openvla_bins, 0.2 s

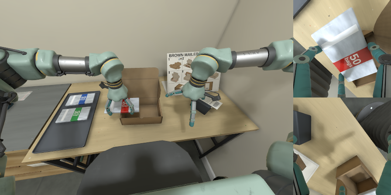R 202 46 503, 0 70 72, -91 29 -29, 142, tips 0 -109 127, 96 55 128, -95 55 129. L -131 52 518, 0 70 71, -5 -71 70, 120, tips 0 77 146, 53 -34 148, -53 -34 148. Base. Camera 530, 0 -70 -72

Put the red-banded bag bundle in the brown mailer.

128 128 128 128 128 128 255 128 128 128 128 128 128 128 128 128 159 126 133 128 128 128 189 128 128 128 129 128 127 127 128 128 128 128 128
